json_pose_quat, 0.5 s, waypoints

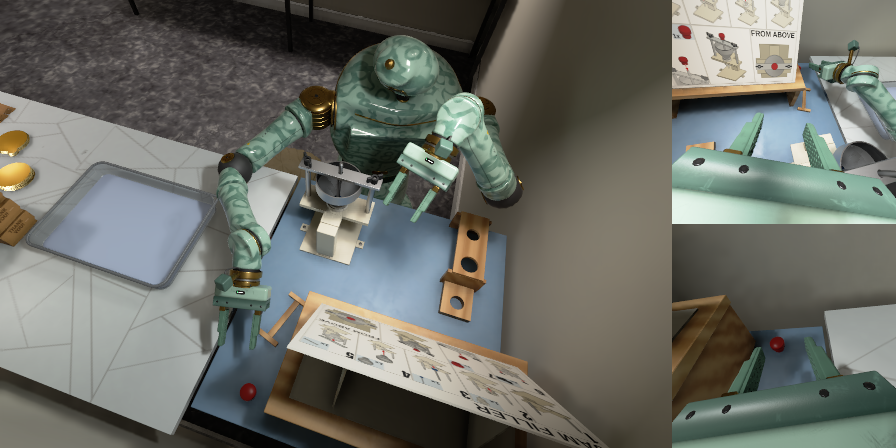R 855 -373 118, 87 -7 -48, -8 -100 -1, 56. L 619 -42 305, 62 -45 -65, -59 -80 0, 56. Base. Camera 1014 -197 875, -52 3 -85, -3 100 5
{"right": {"position": [0.855, -0.373, 0.118], "rotation": [0.018, 0.860, -0.035, 0.509], "gripper": 0.056}, "left": {"position": [0.619, -0.042, 0.305], "rotation": [0.129, 0.862, -0.285, 0.400], "gripper": 0.056}, "base": [0.000, 0.000, 0.000]}

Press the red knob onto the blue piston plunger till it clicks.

{"right": {"position": [0.916, -0.355, 0.083], "rotation": [0.020, 0.857, -0.037, 0.514]}, "left": {"rotation": [0.126, 0.864, -0.282, 0.398]}, "base": [0.000, 0.000, 0.001]}
